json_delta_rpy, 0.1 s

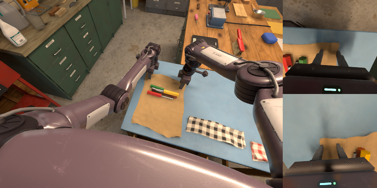R 624 -117 895, 0 0 -100, -100 3 0, 43. L 652 98 894, 0 0 -100, 100 -4 0, 44. Base. Camera 122 18 1516, 50 14 -86, 27 -96 0

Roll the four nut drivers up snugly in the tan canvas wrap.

{"right": {"position": {"x": 0.7, "y": 0.4, "z": -0.2}}}
